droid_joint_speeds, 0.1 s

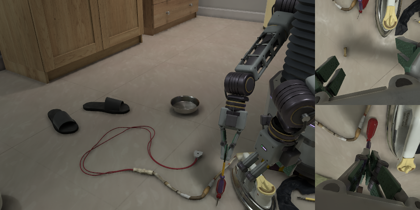R joints 8 0 -21 59 16 -40 153, 541 -60 154, 37 29 -88, -62 79 0, 4. L joints 42 19 -65 51 61 -63 -68, 600 136 245, -2 -18 -98, -100 8 0, 112. Torso joints 17. Camera 1084 489 756, -41 -77 -49, -88 48 -2

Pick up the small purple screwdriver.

[0.03, -0.01, 0.00, -0.10, 0.03, 0.06, -0.03, 1.00, 0.00, 0.00, 0.00, -0.01, 0.00, 0.00, 0.00, 0.00, 0.003]
